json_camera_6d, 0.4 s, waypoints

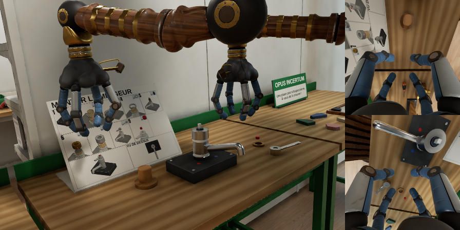R 218 -9 1014, 6 97 24, -18 -23 96, 68, tips 0 -44 179, 44 0 179, 0 44 179, -44 0 179. L -221 28 818, 8 97 24, 99 -4 -13, 65, tips 0 43 179, 43 0 178, 0 -42 179, -43 0 179. Base. Camera 427, -7 -97 -24
{"right": {"position": [0.218, -0.009, 1.014], "rotation": [-0.983, 0.098, -0.157, -0.176, -0.226, 0.958], "gripper": 0.068, "thumb": [0.000, -0.044, 0.179], "index": [0.044, 0.000, 0.179], "middle": [0.000, 0.044, 0.179], "ring": [-0.044, 0.000, 0.179]}, "left": {"position": [-0.221, 0.028, 0.818], "rotation": [0.117, -0.248, 0.962, 0.990, -0.045, -0.132], "gripper": 0.065, "thumb": [0.000, 0.043, 0.179], "index": [0.043, 0.000, 0.178], "middle": [0.000, -0.042, 0.179], "ring": [-0.043, 0.000, 0.179]}, "base": [0.000, 0.000, 0.000]}

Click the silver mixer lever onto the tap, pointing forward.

{"right": {"position": [0.326, 0.025, 1.053], "rotation": [-0.796, 0.197, -0.573, -0.602, -0.150, 0.784], "gripper": 0.068, "thumb": [0.000, -0.044, 0.179], "index": [0.044, 0.000, 0.179], "middle": [0.000, 0.044, 0.179], "ring": [-0.044, 0.000, 0.179]}, "left": {"position": [-0.221, 0.028, 0.819], "rotation": [0.117, -0.246, 0.962, 0.990, -0.044, -0.132], "gripper": 0.065, "thumb": [0.000, 0.043, 0.179], "index": [0.043, 0.000, 0.178], "middle": [0.000, -0.043, 0.179], "ring": [-0.043, 0.000, 0.179]}, "base": [0.000, 0.000, 0.000]}
